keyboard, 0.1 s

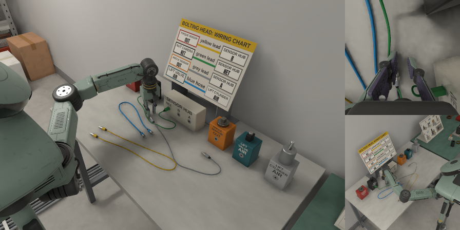R -104 777 1016, -2 100 3, 90 0 43, 22. Base. Camera 801, 0 62 78, 100 -1 0

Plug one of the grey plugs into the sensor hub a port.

> a2 f1 s3
